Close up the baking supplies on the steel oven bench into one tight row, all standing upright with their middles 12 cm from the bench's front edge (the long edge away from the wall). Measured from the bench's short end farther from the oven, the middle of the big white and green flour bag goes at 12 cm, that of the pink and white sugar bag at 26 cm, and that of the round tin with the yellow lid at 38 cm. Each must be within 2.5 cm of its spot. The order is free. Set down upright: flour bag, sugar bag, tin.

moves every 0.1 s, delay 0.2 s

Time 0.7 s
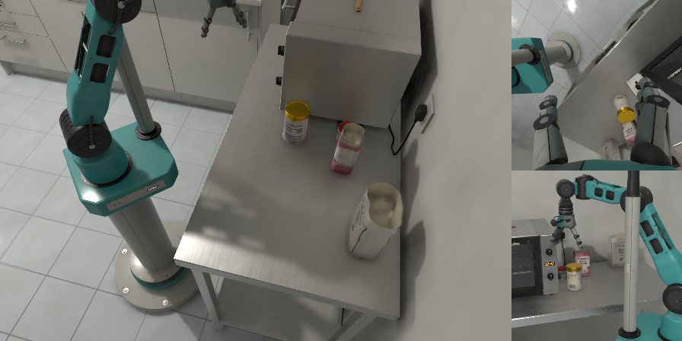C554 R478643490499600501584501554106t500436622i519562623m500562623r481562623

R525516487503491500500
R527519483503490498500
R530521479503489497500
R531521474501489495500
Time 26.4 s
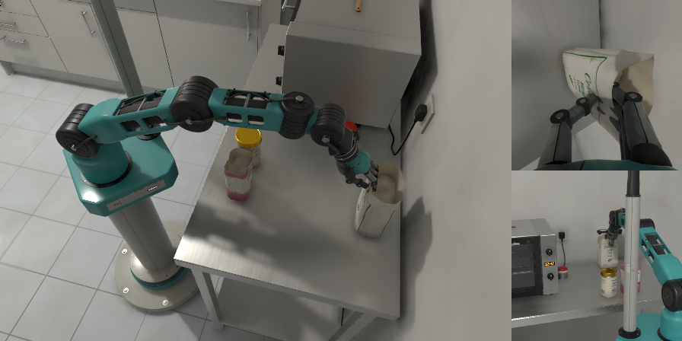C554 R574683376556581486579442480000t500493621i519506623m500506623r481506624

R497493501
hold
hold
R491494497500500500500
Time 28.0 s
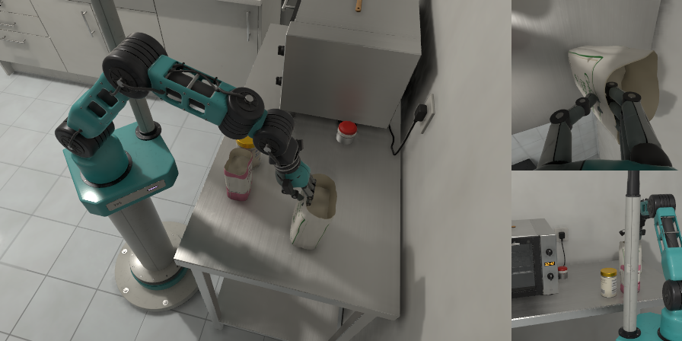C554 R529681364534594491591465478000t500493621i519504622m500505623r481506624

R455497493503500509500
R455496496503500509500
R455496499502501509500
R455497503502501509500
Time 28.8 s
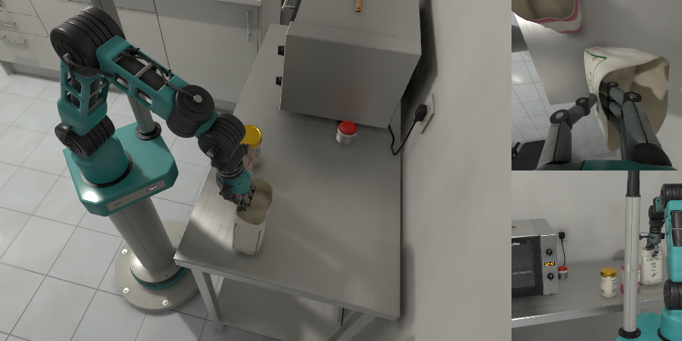C554 R490680362510599498596490476000t500493621i519505622m500505623r481505623

R470499506501500506500
R479501504t500518490r500486493
R487502503
R493500502
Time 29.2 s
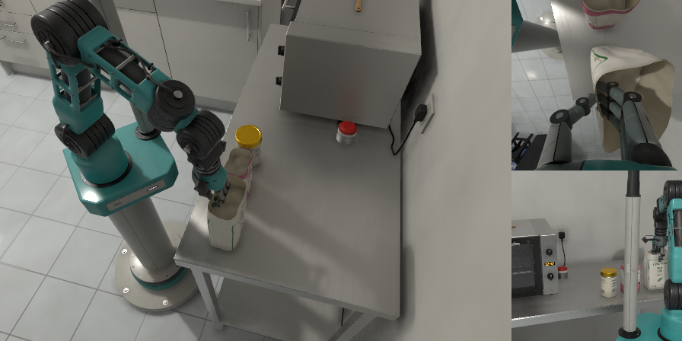C554 R475681365501600500597499476000t500493621i519505622m500505623r481505623

hold
hold
R500498500
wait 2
R500500500t500510495i500495498m500494497r500493497
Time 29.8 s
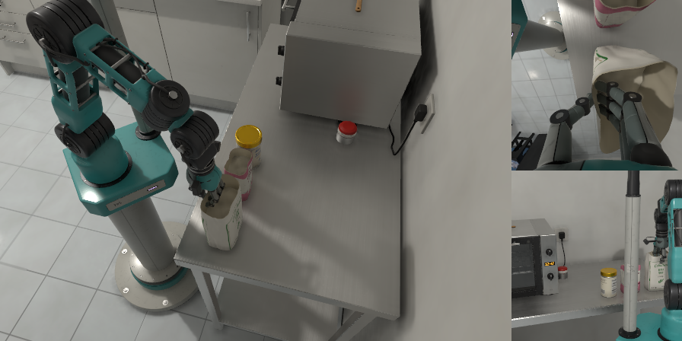C554 R473682366500600500597500476000t500492621i519505622m500505623r481504623

Rt500501500i500499500m500499500r500499500
Rt500499500i500501500m500501500r500501500
R500498500m500501500
R500490500t500500499i500501499r500501499
R500480500t500499500i500501500m500501500r500501500
R498466501t500496499i500505500m500505500r500505500
R495456501t500490500i500509501m500510500r500510500
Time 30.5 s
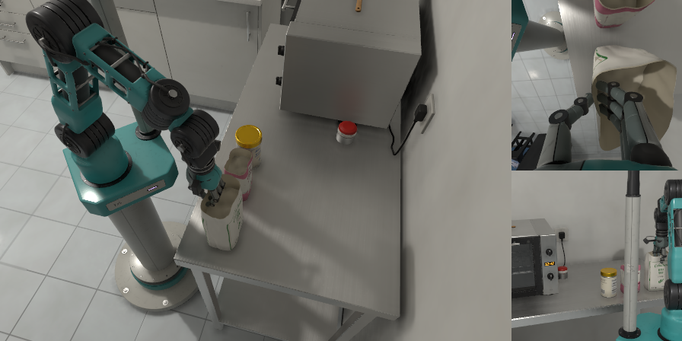C554 R473680366500600500597500476002t500490622i519506622m500506623r481506623

R492453502t500488500i500512501m500512500r500513500
R489456503t500487500i500513501m500513500r500513500
R490466503t500488500i500513500m500513500r500513500
R493477502t500488500i500513500m500513500r500512500
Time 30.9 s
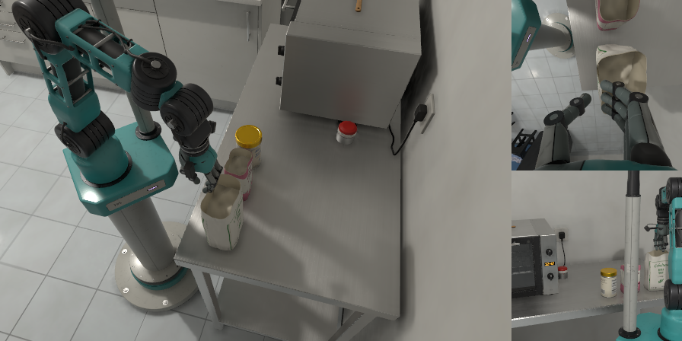C554 R471663366500600500597500476017t500483622i519514623m500514623r481514623

R497489501t500487500i500513500m500513500r500512500
Rt500487500i500512500m500512500r500512500
Rt500487500i500512500m500512500r500512500
Rt500487500i500512500m500512500r500512500
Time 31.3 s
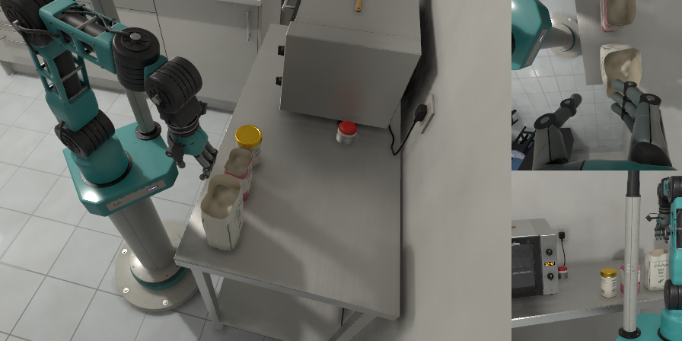C554 R468652367500600500597500476045t500470622i519529623m500529623r481529623

Rt500487500i500512500m500512500r500512500
Rt500486500i500512500m500512500r500512500
Rt500487500i500512500m500512500r500512500
Rt500489500i500512499m500511499r500512499
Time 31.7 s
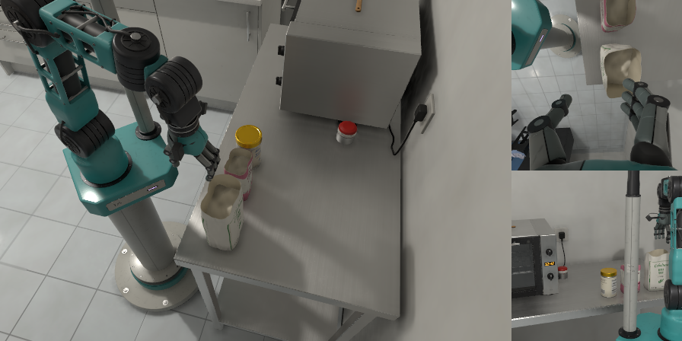C554 R468652367500600500597500476073t500456622i519543624m500543624r481543624

Rt500488499i500508500m500508500r500508500
Ri500509500m500509500r500509500
Rt500494500m500506500
Ri500503500
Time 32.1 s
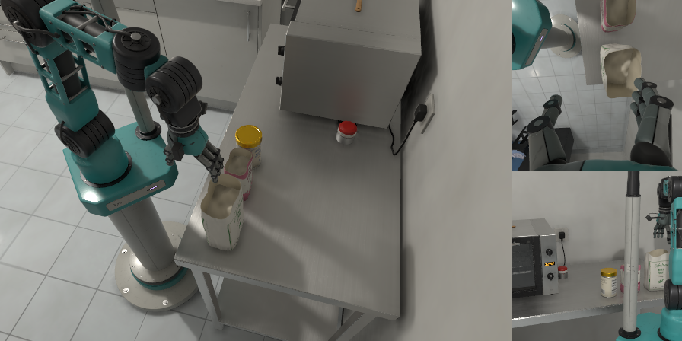C554 R468652367500600500597500476100t500442622i519557623m500557623r481557623

hold
hold
hold
hold
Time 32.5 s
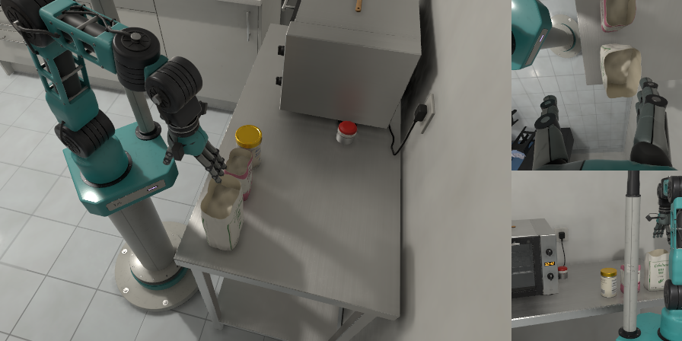C554 R468652367500600500597500476106t500435622i519563623m500563623r481563623

hold
hold
hold
hold
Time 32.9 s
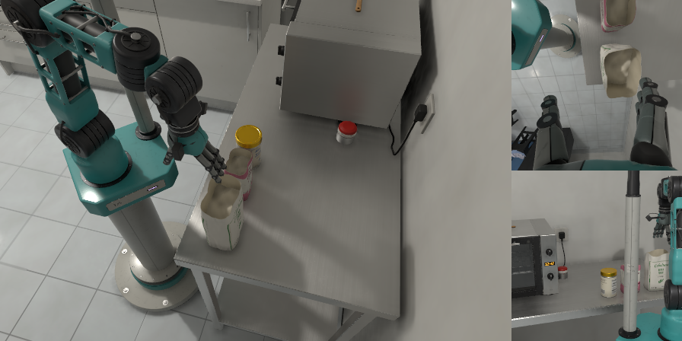C554 R468652367500600500597500476106t500435622i519563624m500563623r481563624

done
